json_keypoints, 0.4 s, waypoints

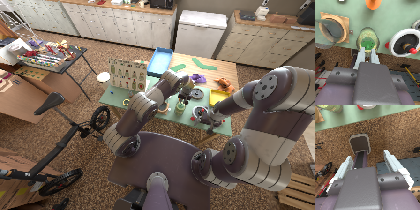R 301 -206 295, 0 0 -100, 0 -100 0, 94. L 509 -57 191, 1 -1 -100, 0 -100 1, 18. Base. Camera 8 16 937, 48 14 -87, 27 -96 0
{"right": {"points": [300.5, -206.1, 415.5, 301.1, -148.5, 295.8, 301.1, -262.5, 295.2]}, "left": {"points": [508.2, -56.2, 311.4, 509.5, -75.9, 191.6, 509.4, -38.0, 191.3]}, "base": [0.0, 0.0, 0.000]}

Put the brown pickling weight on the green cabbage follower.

{"right": {"points": [300.3, -206.0, 415.6, 300.9, -148.4, 295.9, 301.0, -262.4, 295.3]}, "left": {"points": [501.4, 7.0, 329.3, 501.9, -18.5, 209.5, 501.9, 30.3, 209.1]}}
